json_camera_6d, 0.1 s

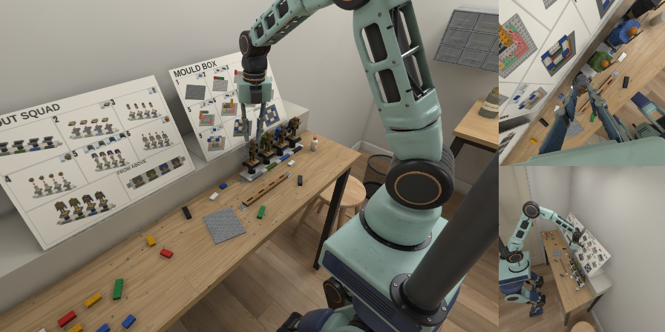R 11 -106 893, -2 80 60, 99 -8 13, 27. Base. Camera 635, 1 -79 -61
{"arm": {"position": [0.011, -0.106, 0.893], "rotation": [-0.154, -0.599, 0.786, 0.988, -0.081, 0.132], "gripper": 0.027}, "base": [0.000, 0.000, 0.000]}

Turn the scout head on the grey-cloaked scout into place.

{"arm": {"position": [0.011, -0.099, 0.899], "rotation": [-0.154, -0.600, 0.785, 0.988, -0.080, 0.133], "gripper": 0.027}, "base": [0.000, 0.000, 0.000]}
